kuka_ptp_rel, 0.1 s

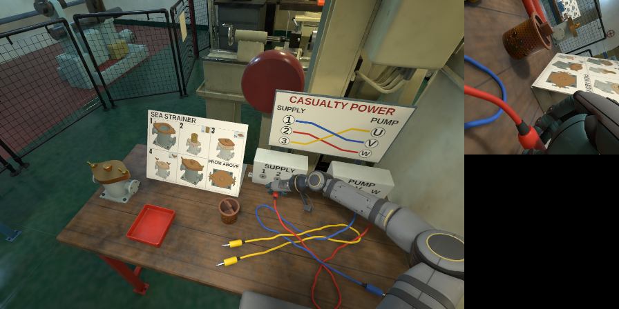R joints 47 80 70 94 -46 30 -76, 546 137 59, 34 10 -94, 1 99 10, 14, tips 12 23 104, 18 49 105, 3 50 105. Torso joints 578. Base. Camera 20 178 754, 70 17 -70, 24 -97 0

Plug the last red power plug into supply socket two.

PTP_REL {A1 -0.43, A2 0.38, A3 0.12, A4 -0.99, A5 0.11, A6 0.47, A7 -0.35}
GRIP(0.6)
